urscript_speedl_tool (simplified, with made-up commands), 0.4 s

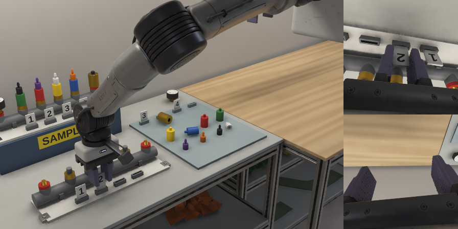R 311 371 1536, 0 100 0, -66 0 -75, 94. L -183 612 899, 0 100 0, -78 0 -63, 25. Base. Camera 1428, 0 44 90, 100 1 0

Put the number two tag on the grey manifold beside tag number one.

right: speedl(in_tool([0.000, 0.000, 0.000, 0.00, 0.00, 0.00]), a=5)
right: rq_move(0)
left: speedl(in_tool([0.000, -0.001, 0.023, 0.00, 0.00, 0.00]), a=5)
left: rq_move(255)
set_base([0.000, 0.000, 0.000])
